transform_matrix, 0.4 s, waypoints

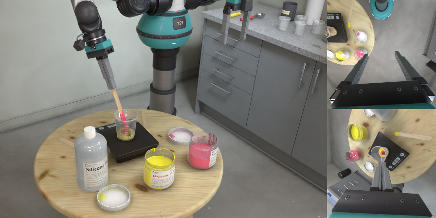R 259 -414 215, 36 14 -92, -86 -35 -39, 1. L 399 -36 349, 0 0 -100, 0 100 0, 80. Camera 1187 -949 744, -68 55 -50, 60 80 5
right matrix: 0.374 -0.856 0.358 0.259 -0.927 -0.345 0.144 -0.414 0.000 -0.386 -0.923 0.215; gripper: 0.001
left matrix: -1.000 -0.002 0.000 0.399 -0.002 1.000 -0.001 -0.036 0.000 -0.001 -1.000 0.349; gripper: 0.080

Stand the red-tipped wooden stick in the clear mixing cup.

right matrix: 0.375 -0.797 0.474 0.252 -0.927 -0.324 0.189 -0.417 0.003 -0.510 -0.860 0.188; gripper: 0.000
left matrix: -1.000 -0.002 0.000 0.400 -0.002 1.000 -0.001 -0.036 0.000 -0.001 -1.000 0.349
